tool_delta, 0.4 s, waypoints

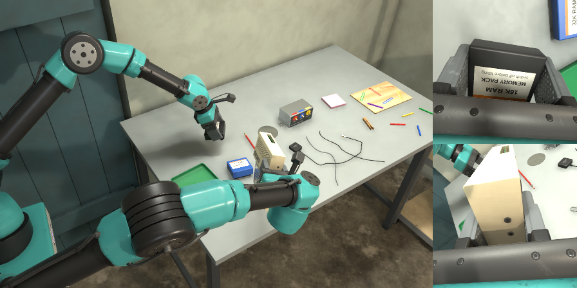R 151 805 772, -9 19 98, 97 24 4, 38. L -1 941 1095, 44 90 -6, -9 -2 -100, 74. Camera 1038, 0 68 73, 100 1 0

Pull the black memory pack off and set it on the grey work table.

R487517486506501534462 L471491547502498501490
